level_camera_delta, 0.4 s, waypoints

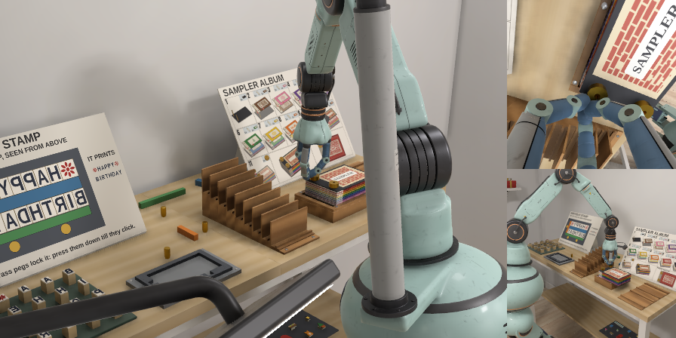R 148 725 1753, 0 100 0, 59 0 -81, 1, tips 0 -11 145, -3 0 140, -11 -3 147. Base. Camera 821, 0 38 93, 100 -1 0

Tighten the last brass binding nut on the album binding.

R500500500500500500499t500502500i502499502m513502496 B500500500
